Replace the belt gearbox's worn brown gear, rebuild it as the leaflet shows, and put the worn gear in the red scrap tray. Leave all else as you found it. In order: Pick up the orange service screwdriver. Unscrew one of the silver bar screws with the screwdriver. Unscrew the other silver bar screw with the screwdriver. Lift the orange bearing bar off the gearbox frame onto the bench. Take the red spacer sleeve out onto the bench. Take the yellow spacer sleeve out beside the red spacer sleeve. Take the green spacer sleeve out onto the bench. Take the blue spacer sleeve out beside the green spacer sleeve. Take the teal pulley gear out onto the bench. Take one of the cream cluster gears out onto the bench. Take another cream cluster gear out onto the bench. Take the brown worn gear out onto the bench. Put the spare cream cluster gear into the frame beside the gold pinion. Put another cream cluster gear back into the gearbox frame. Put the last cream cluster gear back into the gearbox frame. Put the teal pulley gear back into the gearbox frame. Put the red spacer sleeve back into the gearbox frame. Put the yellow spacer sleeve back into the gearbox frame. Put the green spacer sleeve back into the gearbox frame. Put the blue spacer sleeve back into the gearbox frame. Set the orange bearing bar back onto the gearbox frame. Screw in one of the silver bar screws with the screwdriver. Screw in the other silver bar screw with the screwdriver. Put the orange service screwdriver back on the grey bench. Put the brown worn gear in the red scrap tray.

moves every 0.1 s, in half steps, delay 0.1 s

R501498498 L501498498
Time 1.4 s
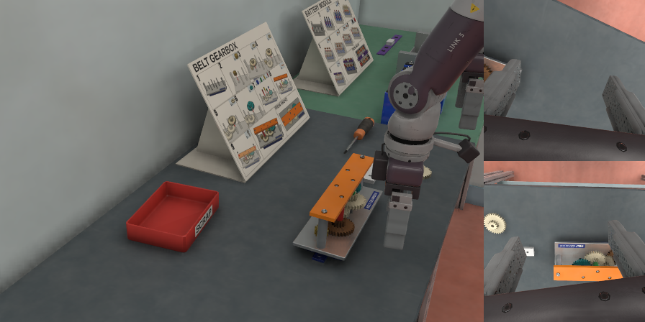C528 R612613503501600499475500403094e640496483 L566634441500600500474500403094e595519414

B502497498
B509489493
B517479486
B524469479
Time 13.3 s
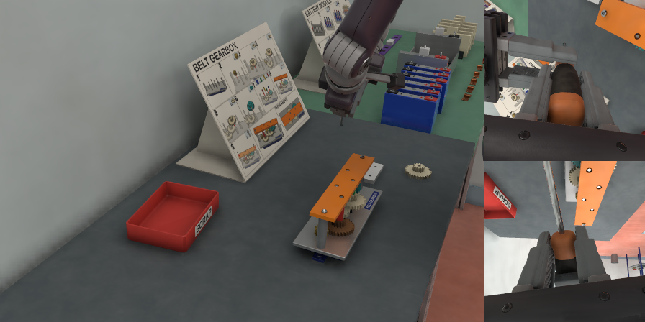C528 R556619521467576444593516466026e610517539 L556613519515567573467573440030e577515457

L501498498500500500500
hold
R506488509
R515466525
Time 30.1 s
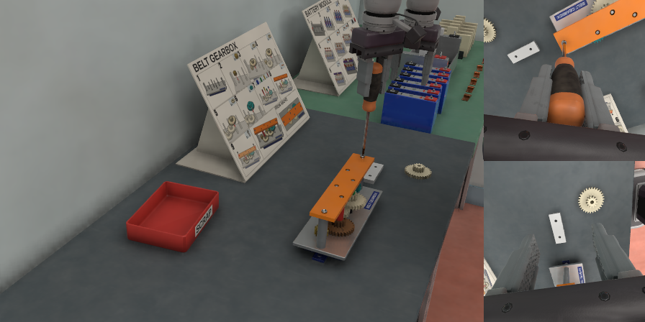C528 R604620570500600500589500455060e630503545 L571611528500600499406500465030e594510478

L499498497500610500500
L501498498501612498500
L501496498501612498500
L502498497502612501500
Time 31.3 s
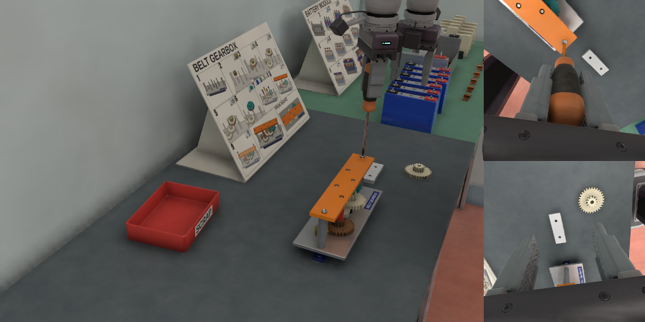C528 R604620570500600500589500455060e630503545 L571611528500600500488500599030e594510479

L499500497
L499506497
L501510498503492499500
L502506497502452501500
L502502497500408500500
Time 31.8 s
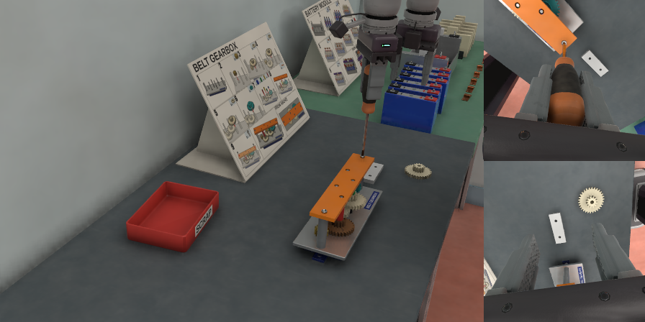C528 R604620570500600500589500455060e630503545 L571612528500600500486500599030e594511479

L501502496501390498500
L501502496501388498500
L502502497500388500500
L501502498500388500500
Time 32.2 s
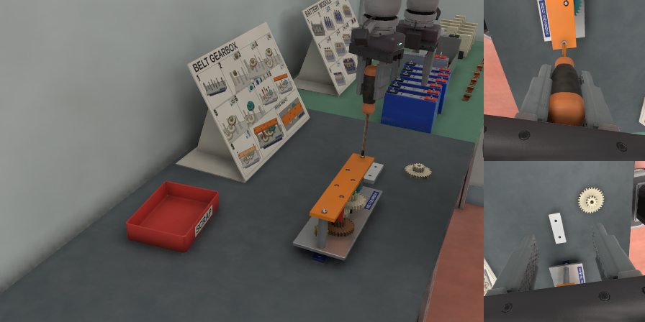C528 R604620570500600500589500455060e630503545 L571612528500600500421500561030e594511479

L501502498500388500500
L502502497501386498500
L502502497503386499500
L502502497501386498500
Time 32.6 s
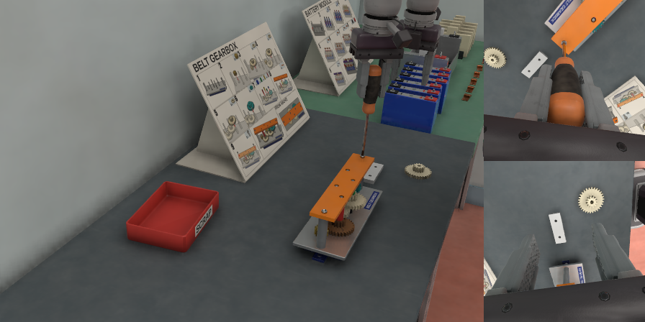C528 R604620570500600500589500455060e630503545 L571612528500600500402500479030e594511479

L501502498500386500500
L501502498500386500500
L502502497502388501500
L501502496502388501500
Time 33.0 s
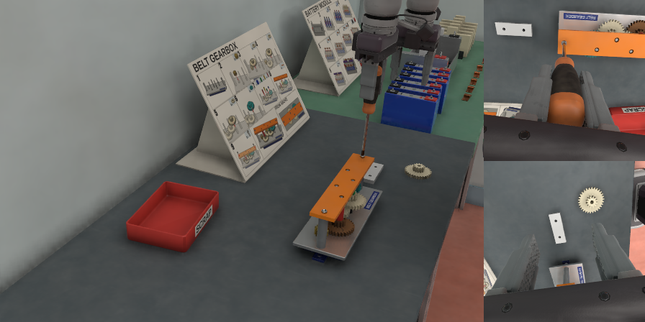C528 R604620570500600500589500455060e630503545 L571612528500600499453499412030e594511479

L499502497503386499500
L499502497500388500500
L501502498500388500500
L502502497502388501500
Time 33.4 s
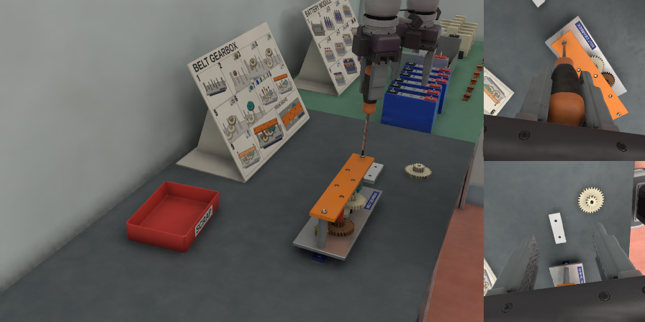C528 R604620570500600500589500455060e630503545 L571612528500600500536500407030e594511479

L502502497502386501500
L501502498500386500500
L501502498500388500500
L501500498500394500500
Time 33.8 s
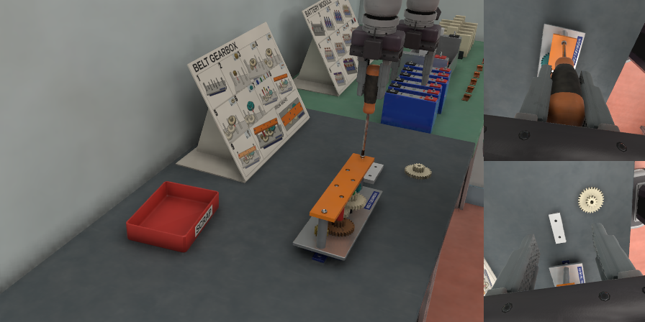C528 R604620570500600500589500455060e630503545 L571612528500600500594500467030e594511479

L502494497500434500500
L502486497500486500500
L502486497502546501500
L501494496502590501500
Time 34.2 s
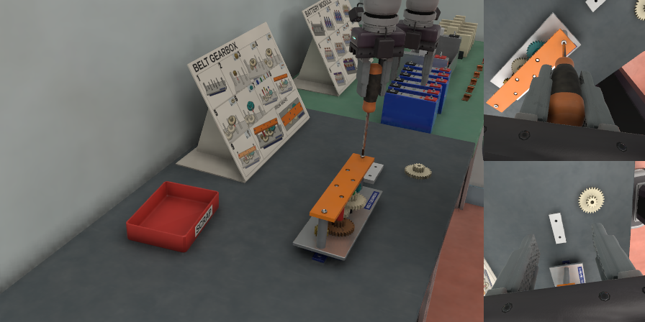C528 R604620570500600500589500455060e630503545 L571611528500600500599500515030e594510479

L501498496500608500500
L501498496500610500500
L501498498500610500500
L502498497500612500500
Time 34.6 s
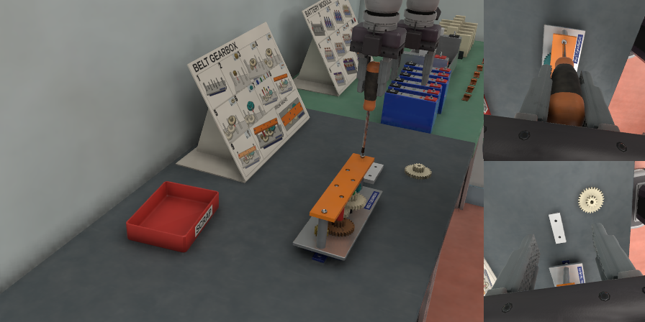C528 R604620570500600500589500455060e630503545 L571610528500600500581500442030e594510478

L501498496500612500500
L501498496500610500500
L501498496500610500500
L499498497500612500500
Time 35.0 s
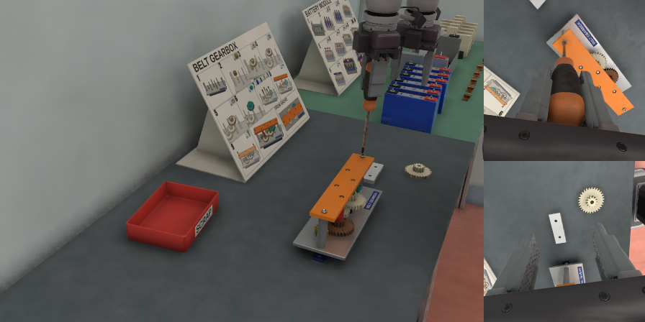C528 R604620570500600500589500455060e630503545 L571610528500600500509500400030e594510478

L499498497500612500500
L499498497500612500500
L501498498500612500500
L502498497500612500500
